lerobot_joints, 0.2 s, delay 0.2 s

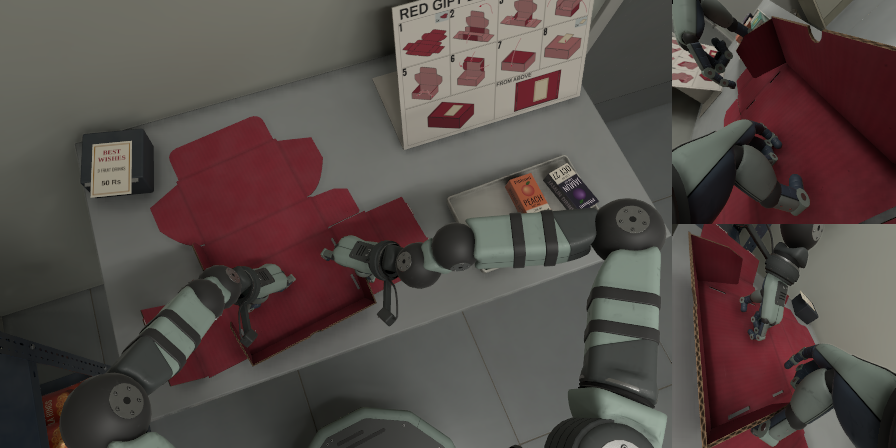R joints 92 48 72 119 36 28 -68, 478 -100 70, 8 5 -100, 81 58 10, 50, tips 10 -5 102, 13 78 101, 5 37 62, -9 34 55. L joints 104 13 38 84 14 -18 -87, 505 47 4, -3 17 -99, -19 97 17, 26, tips 13 -12 91, 13 -65 91, 5 -37 63, -9 -34 55. Torso joints 782. Base. Camera 239 54 1038, 31 -17 -93, -44 -90 2
{"right_j1.pos": 92.1, "right_j2.pos": 47.8, "right_j3.pos": 71.7, "right_j4.pos": 118.9, "right_j5.pos": 35.6, "right_j6.pos": 28.0, "right_j7.pos": -67.9, "right_grip.pos": 62, "right_thumb_x.pos": 10.3, "right_thumb_y.pos": -5.1, "right_thumb_z.pos": 101.6, "right_index_x.pos": 12.7, "right_index_y.pos": 77.9, "right_index_z.pos": 101.3, "right_middle_x.pos": 5.3, "right_middle_y.pos": 36.7, "right_middle_z.pos": 62.2, "right_ring_x.pos": -8.6, "right_ring_y.pos": 33.7, "right_ring_z.pos": 55.5, "left_j1.pos": 103.8, "left_j2.pos": 13.0, "left_j3.pos": 38.2, "left_j4.pos": 84.4, "left_j5.pos": 13.8, "left_j6.pos": -18.5, "left_j7.pos": -87.1, "left_grip.pos": 33, "left_thumb_x.pos": 13.2, "left_thumb_y.pos": -12.1, "left_thumb_z.pos": 90.8, "left_index_x.pos": 13.3, "left_index_y.pos": -65.3, "left_index_z.pos": 90.6, "left_middle_x.pos": 5.3, "left_middle_y.pos": -36.7, "left_middle_z.pos": 62.5, "left_ring_x.pos": -8.6, "left_ring_y.pos": -34.0, "left_ring_z.pos": 55.3, "t1.pos": 782.2, "forward.pos": 0.0, "left.pos": 0.0, "turn_left.pos": 0.0}

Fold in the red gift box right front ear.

{"right_j1.pos": 89.8, "right_j2.pos": 36.8, "right_j3.pos": 73.1, "right_j4.pos": 120.6, "right_j5.pos": 45.0, "right_j6.pos": 41.6, "right_j7.pos": -47.8, "right_grip.pos": 57, "right_thumb_x.pos": 11.7, "right_thumb_y.pos": -0.1, "right_thumb_z.pos": 102.3, "right_index_x.pos": 12.7, "right_index_y.pos": 78.5, "right_index_z.pos": 101.9, "right_middle_x.pos": 5.3, "right_middle_y.pos": 36.3, "right_middle_z.pos": 62.3, "right_ring_x.pos": -8.6, "right_ring_y.pos": 33.7, "right_ring_z.pos": 55.8, "left_j1.pos": 102.7, "left_j2.pos": 11.9, "left_j3.pos": 37.6, "left_j4.pos": 83.1, "left_j5.pos": 14.5, "left_j6.pos": -18.5, "left_j7.pos": -87.1, "left_grip.pos": 43, "left_thumb_x.pos": 13.1, "left_thumb_y.pos": -11.3, "left_thumb_z.pos": 90.8, "left_index_x.pos": 10.4, "left_index_y.pos": -80.7, "left_index_z.pos": 94.7, "left_middle_x.pos": 5.3, "left_middle_y.pos": -36.7, "left_middle_z.pos": 62.9, "left_ring_x.pos": -8.6, "left_ring_y.pos": -34.0, "left_ring_z.pos": 55.4, "t1.pos": 782.3, "forward.pos": 0.0, "left.pos": 0.1, "turn_left.pos": 0.0}
